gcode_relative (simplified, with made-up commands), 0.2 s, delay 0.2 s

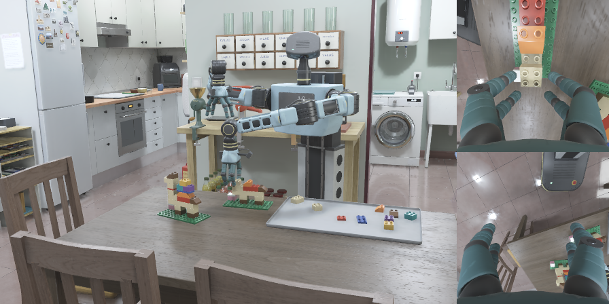R 292 -320 334, 0 0 -100, 0 100 0, 112, tips 19 -66 131, 19 66 131, -19 66 131, -19 -66 131. L 523 -40 101, -4 -1 -100, 92 40 -4, 47, tips 18 31 131, 19 -33 131, -19 -27 131, -19 27 131. Camera 1880 1183 609, -72 -66 -21, -67 74 -2

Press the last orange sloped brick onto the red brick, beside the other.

T2 G91 G1 X-0.7 Y0.6 Z8.9 A0.0 B0.0 C0.0 S44.3
T2 M100 (middle) 0.0 -0.9 0.2
